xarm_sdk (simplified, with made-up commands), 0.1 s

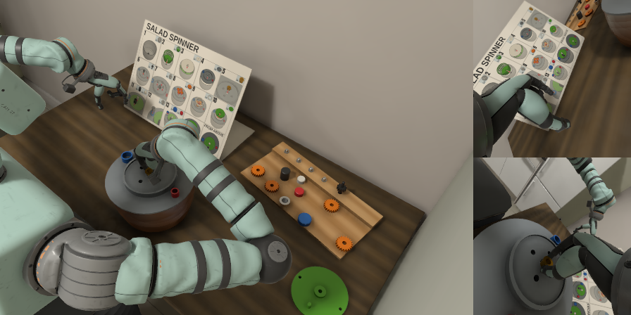R 361 -35 148, 4 8 -100, 0 100 8, 8, tips 12 25 104, 13 55 105, 5 37 59. L 482 253 127, 0 0 -100, -86 51 0, 39, tips 13 -4 105, 13 -74 105, 5 -37 62. Base. Camera -8 -572 878, 54 40 -74, 62 -78 3
right.set_servo_cartesian([361.2, -35.2, 148.3, 175.2, 2.6, 179.9])
right.set_gripper_position(84)
right.move_thumb(12.3, 25.1, 104.5)
right.move_index(12.7, 54.6, 105.2)
right.move_middle(4.9, 36.9, 59.4)
left.set_servo_cartesian([481.7, 252.8, 126.7, 179.8, -0.2, -120.4])
left.set_gripper_position(408)
left.move_thumb(12.6, -4.2, 104.6)
left.move_index(12.6, -74.1, 105.4)
left.move_middle(5.3, -36.8, 62.1)
base.move(0.0, 0.0, 0.0)

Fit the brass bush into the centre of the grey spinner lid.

right.set_servo_cartesian([362.3, -34.6, 150.4, 175.1, 2.5, 179.9])
right.set_gripper_position(0)
right.move_thumb(12.8, 27.4, 104.1)
right.move_index(12.9, 51.7, 104.6)
right.move_middle(4.8, 36.9, 59.2)
left.set_servo_cartesian([481.9, 252.9, 126.7, 179.8, -0.1, -120.4])
left.set_gripper_position(402)
left.move_thumb(12.8, -4.4, 104.6)
left.move_index(12.7, -74.6, 105.4)
left.move_middle(5.4, -36.8, 62.2)
base.move(0.0, 0.1, 0.0)
